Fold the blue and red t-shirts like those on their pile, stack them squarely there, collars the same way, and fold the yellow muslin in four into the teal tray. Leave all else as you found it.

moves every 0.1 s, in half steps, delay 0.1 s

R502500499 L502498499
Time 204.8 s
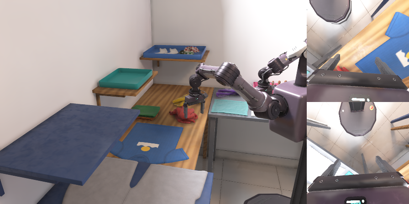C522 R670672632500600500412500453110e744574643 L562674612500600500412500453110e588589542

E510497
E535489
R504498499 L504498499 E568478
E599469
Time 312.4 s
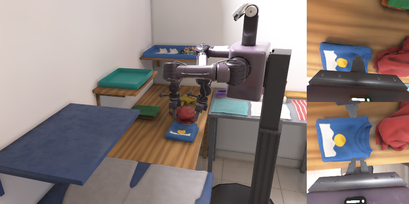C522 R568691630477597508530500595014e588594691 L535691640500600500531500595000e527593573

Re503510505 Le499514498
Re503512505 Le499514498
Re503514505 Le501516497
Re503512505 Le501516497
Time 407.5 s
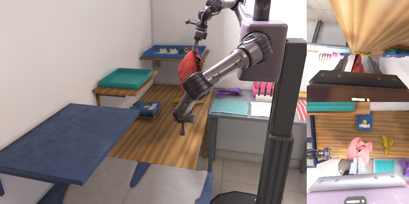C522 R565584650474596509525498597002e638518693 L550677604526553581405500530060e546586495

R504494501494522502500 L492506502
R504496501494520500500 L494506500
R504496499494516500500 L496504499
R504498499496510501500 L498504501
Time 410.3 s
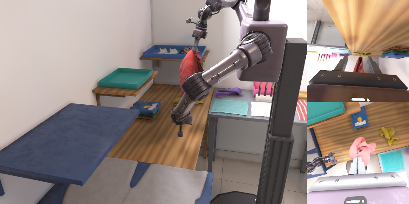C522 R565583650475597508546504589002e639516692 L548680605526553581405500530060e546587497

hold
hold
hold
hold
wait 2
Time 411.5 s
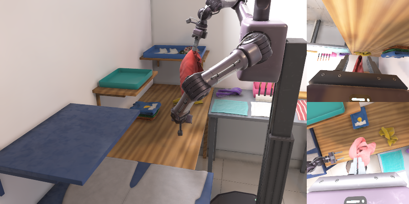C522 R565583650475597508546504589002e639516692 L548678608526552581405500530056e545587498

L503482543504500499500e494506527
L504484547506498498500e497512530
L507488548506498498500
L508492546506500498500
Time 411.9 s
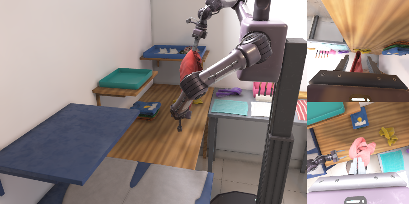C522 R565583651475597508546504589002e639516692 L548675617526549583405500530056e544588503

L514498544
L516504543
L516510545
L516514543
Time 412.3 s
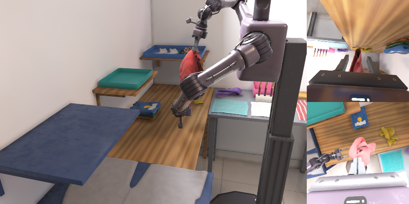C522 R565583651475597508546504589002e639516692 L551675628527547584405501530056e545592510

L514518538
L512518532
L510514524
L507510515
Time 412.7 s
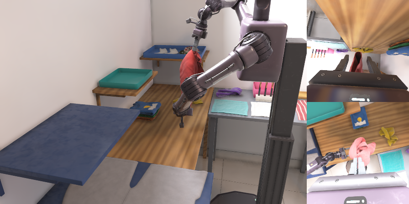C522 R565583651475597508546504589002e639516692 L553680636527547584405501530056e546596519

L504504505
hold
hold
hold
hold
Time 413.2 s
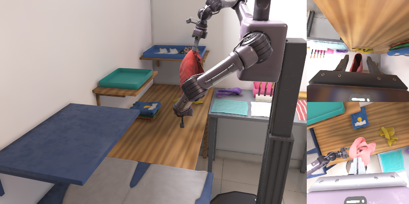C522 R565583651475597508546504589002e639516692 L554681638527547584405501530056e547598521

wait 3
L501500496
hold
hold
L501498497
hold
L501496496
L500496492503500501500
L499496490
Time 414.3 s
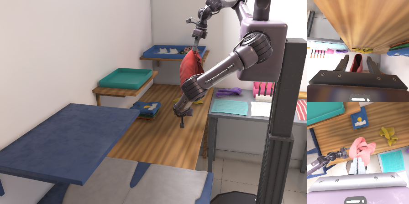C522 R565583651475597508546504589002e639516692 L554681637527547584405501530056e547598521

hold
hold
hold
L501498497500500500475
hold
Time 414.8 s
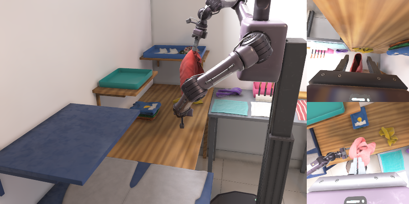C522 R565583651475597508546504589002e639516692 L553680636527546584405500530056e547598520

hold
hold
hold
hold
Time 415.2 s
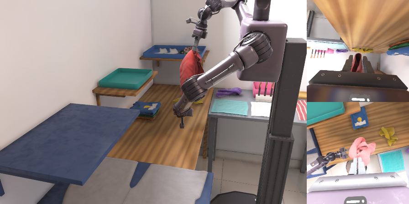C522 R565583651475597508546504589002e639516692 L553680636527547584405500530031e547598520

hold
hold
L501498497500500500469
hold
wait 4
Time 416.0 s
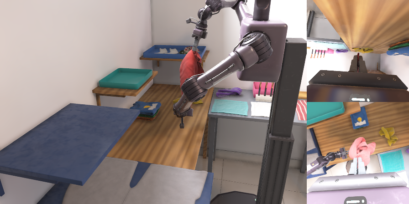C522 R565583651475597508546504589002e639516692 L553680636527547584405500530003e547598520

hold
hold
hold
hold
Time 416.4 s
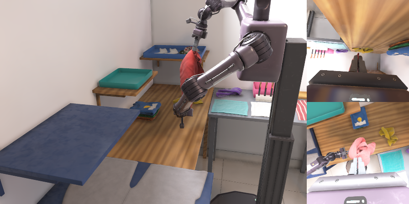C522 R565583651475597508546504589002e639516692 L553680636527547584405500530003e547598520

hold
hold
hold
hold
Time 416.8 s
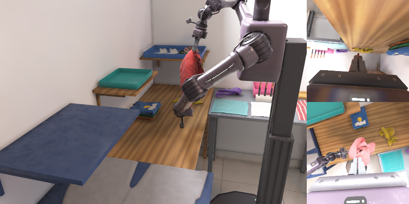C522 R565583651475597508546504589002e639516692 L553680636527547584405500530003e547598520

R503500497 L499492490e493488498
R503504497500498500500 L497484478498500501500
R501508496502496499500 L493474464494500502500
R501510496503496501500 L492466454492500502500
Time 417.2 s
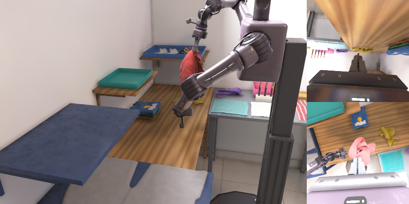C522 R565584651475597508545504589002e640516692 L553679634526547584405500530003e546595518

R501514496503494501500 L490456447492500502500
R503516497502494499500 L489450445492500502500
R503518497502494499500 L490448447492500502500
R501518497500494500500 L492446448492500502500
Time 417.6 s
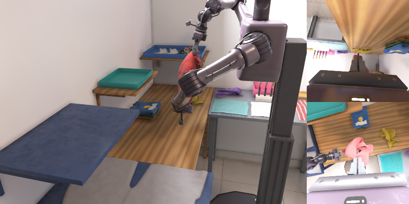C522 R565587650475597508541503591002e639517692 L550670624525553581404500529003e542586507

R502520499500492500500 L493444450491500505500e494446454
R504520499502492499500e493500498 L492442454491498505500e497444457
R503522497503490497500e491496499 L493440456490496507500
R501524497501490497500 L493438456490496509500
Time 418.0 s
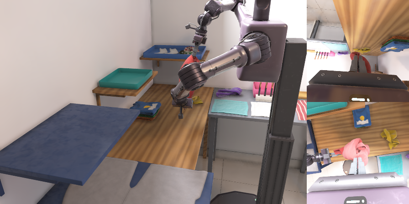C522 R565592651476597508536502593002e638519693 L548658613522559578404499529003e541575496

R501526497501488497500 L493436456490496507500
R504526499503488497500 L493434456492494507500
R502526499503488497500 L494432460490494509500
R501526497501488497500 L494430462490494509500
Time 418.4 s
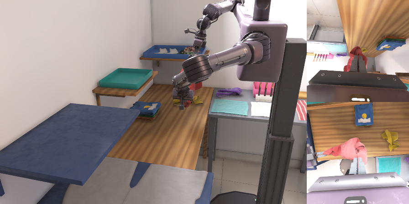C522 R565598650477597507528499596002e636520693 L546644603515566574403495525003e545564485

R502526499502490499500 L496430466490494507500e516452470
R504528499501490497500 L497430470490494507500
R504526499501488497500 L499430475490496509500
R502526499501488497500 L500430479490496509500
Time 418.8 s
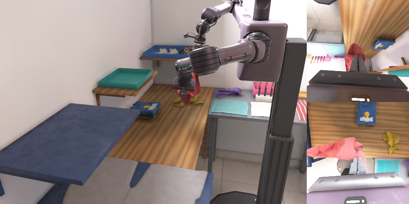C522 R565604650479598507520498598002e633521694 L545629596507572569403490521003e549554477

R502524499503488497500 L501428483490494509500
R501524497503486497500 L502428487493494511500
R501522496502484499500 L501428489493494513500e508460500
R502522493502484499500 L503428489492494513500
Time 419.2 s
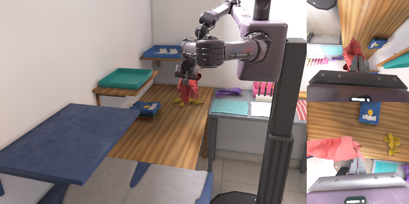C522 R565610650481598506510495599002e630522694 L545613592499577564403484518003e552547473

R502520493502484499500 L503426491492494513500
R501522491503486497500 L503426491492494513500
R499522490503486497500 L503426491492494513500
R498522488501484497500e475512500 L503424491492494513500e509450514
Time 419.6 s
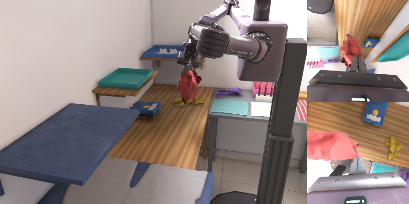C522 R565616649482598506497493600002e626523694 L545595589487580558404474514003e554536475

R498520488502484499500e477514499 L504422492492494513500
R498520488502486499500 L506422494493494513500
R500518487502486499500 L506430494493494511500
R500514487502488499500 L505440494493494511500
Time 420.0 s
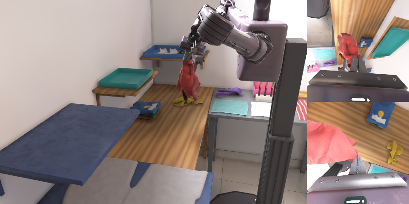C522 R564620646482598505487492599002e622525693 L545581588478582554406467512003e556528477

R499510490501490497500 L503454497496496508500
R498506494e485510498 L503468497497498505500
R501504496500498500500e492512502 L501482497
Re498504501
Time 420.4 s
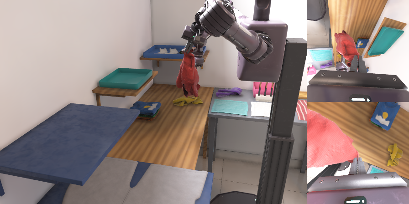C522 R563623645483598505480492598002e619526693 L546570587472582549408462510003e558521479

R504498499 L504500499501500502500
hold
hold
hold
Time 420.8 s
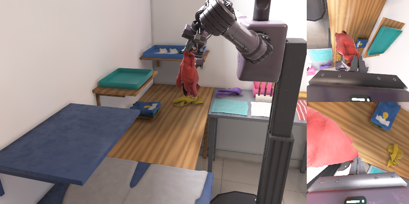C522 R563623644483598505479492597002e619526693 L546570587471582549408461510003e558521480

hold
hold
hold
R501504496497502499500
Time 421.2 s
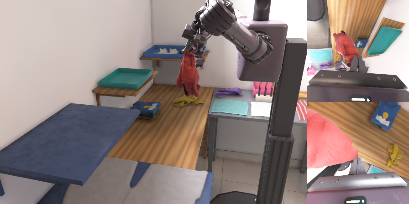C522 R563623644483598505479492597002e619526693 L545570587471582549408461510003e558521480

R501510489494506500500
R499518484489510499500e492528509
R496526480485514498500e495544516
R495532476481518500500
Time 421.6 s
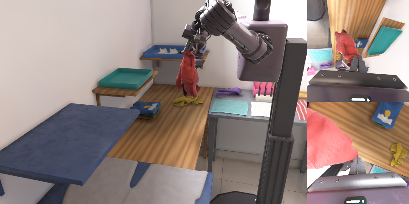C522 R563626642484599501484496599002e618529694 L546570587471582549408461510003e558521480

R494534475479520498500
R495534472477520499500
R495534470477520499500
R493536471479520498500
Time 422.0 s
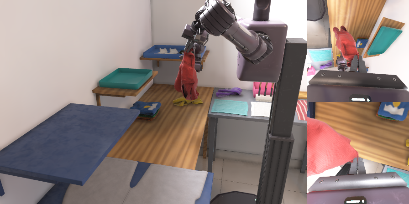C522 R561633637485598488498512599002e618537696 L545570587471582549408461510003e558521480

R494536473479522498500
R494534473477522499500
R494532473477520501500
R494530475481518500500
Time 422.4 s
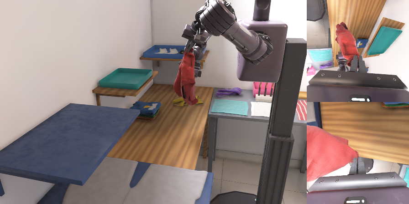C522 R559641631483595474514528595002e618545698 L545570587471582549408461510003e558521480

R495526478483516499500
R497520482487512500500
R498512488492508500500
R500504494494504500500
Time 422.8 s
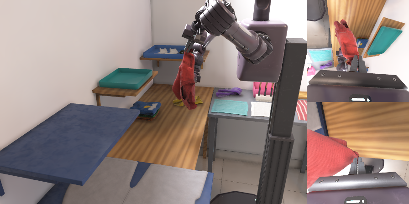C522 R558648627480591465525540588002e618550699 L546570587471582549408461510003e558521480

hold
hold
R502500499502500499540
R502500499502500499540
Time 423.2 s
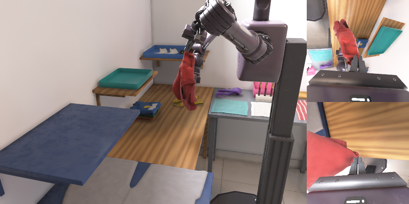C522 R557648626479590462527542587002e619551699 L546570587471582549408461510003e558521480

R501498497500500500540
R501498497500502500540
R502498499500502500540
R504500499500500500539
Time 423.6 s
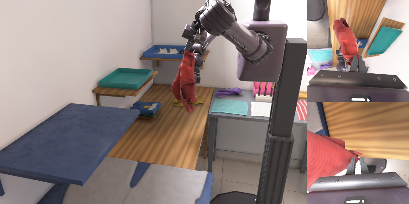C522 R557648626480591463528542587021e618551699 L545570587471582549408461510003e558521480

hold
hold
hold
hold
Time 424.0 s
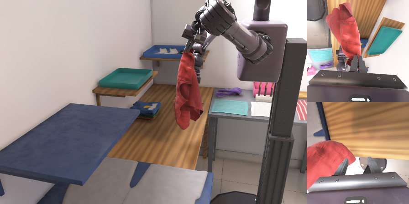C522 R557649626480591463528542587060e618551699 L546570587471582549408461510003e558521480

R503496503497502499500
R505494509493506498500
R507494515490512495500
R510494518487516492500
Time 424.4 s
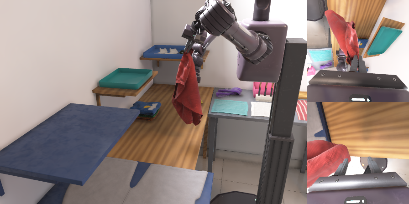C522 R557648627480590461530543585060e621551700 L545570587471582549408461510003e558521480

R512494524484520490500
R512494526484522490500
R512494526482522489500
R512494524482522489500
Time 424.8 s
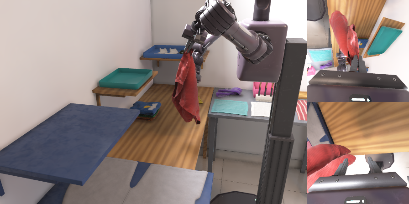C522 R560647632480587454545550574060e629553702 L546570587471582549408461510003e558521480

R508496520482524489500
R508496518482524489500
R507496517482522489500
R507496515484522488500
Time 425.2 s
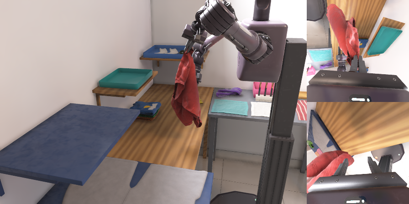C522 R561646637478581446561555557060e638555703 L546570587471582549408461510003e558521480

R507498510484522488500
R507498508483520486500
R505498509483520484500
R506500506484518482500
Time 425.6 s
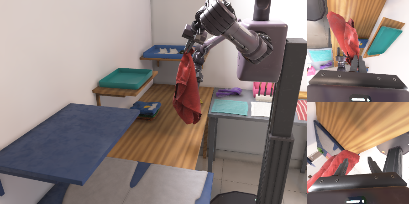C522 R562646640476576440574554539060e643557703 L546570587471582549408461510003e558521480

R506502505483518480500
R504504505483518480500
R506504505484518482500
R506504505486518481500
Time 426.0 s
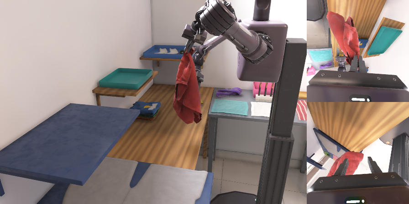C522 R563647642478571433586546521060e644558703 L546570587471582549408461510003e558521480

R506508505485518479500
R505510503483518480500
R503510503484518482500
R503512503484518482500
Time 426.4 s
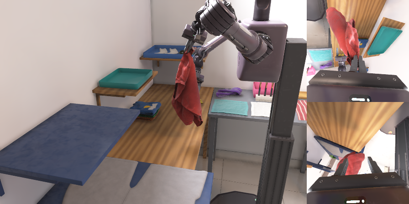C522 R564648643479566428594534503060e643559703 L546570587471582549408461510003e558521480

R503512503484518482500
R503512501486516481500
R502508499492510488500
hold
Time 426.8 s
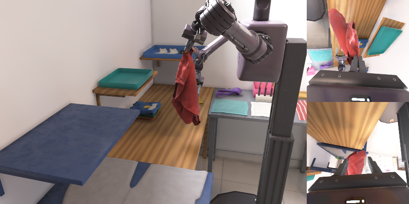C522 R564651644478560423597520487060e643561703 L546570587471582549408461510003e558521480

hold
R501496497501500502500
R501498497498502501500
R502504499494508494500
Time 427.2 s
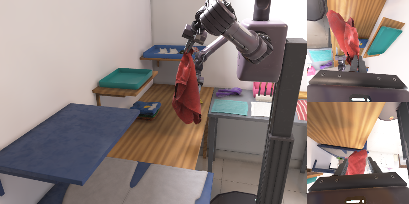C522 R564652644477560423597518486060e643561703 L546570587471582549408461510003e558521480

R502512499489514485500
R501514497486514483500
R501514497487514485500
R502510499490512488500
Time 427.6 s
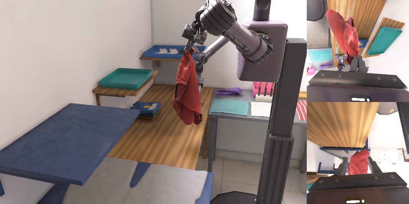C522 R564654644476556421597508477060e642563703 L546570587471582549408461510003e558521480

R502506499493508492500
R501502497
hold
hold
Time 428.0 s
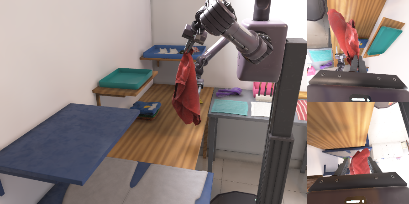C522 R564656645475553419595500470060e641564703 L546570587471582549408461510003e558521480

R501498497500500500500
hold
hold
hold
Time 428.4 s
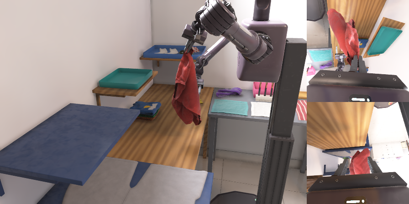C522 R564656645475553419595500470060e641564703 L546570587471582549408461510003e558521480

hold
hold
hold
hold
